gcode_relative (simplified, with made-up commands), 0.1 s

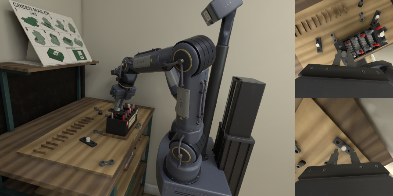R 511 -344 59, -1 1 -100, -63 -77 0, 36. L 393 57 161, 29 -18 -94, -52 -85 0, 17. Base. Camera 131 786 449, 16 -94 -29, -98 -20 10

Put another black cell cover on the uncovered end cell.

T2 G91 G1 X-0.4 Y0.9 Z-0.1 A0.0 B0.0 C0.0 S9.6
